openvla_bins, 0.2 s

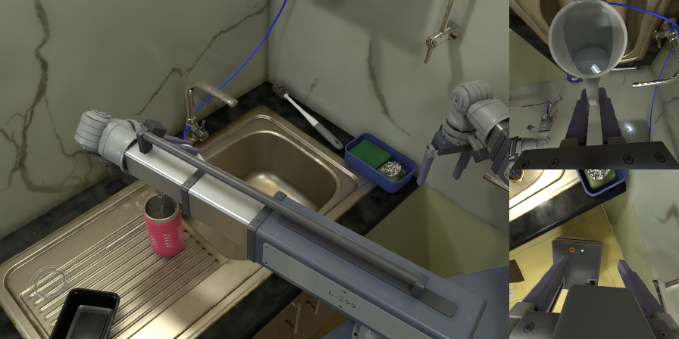R 429 18 1216, -1 68 74, 97 -16 17, 80. L -142 -47 1142, 63 10 77, -57 -61 55, 14. Camera 1921, 2 -68 -74

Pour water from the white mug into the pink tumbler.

128 128 128 128 128 128 255 126 125 123 131 133 124 1
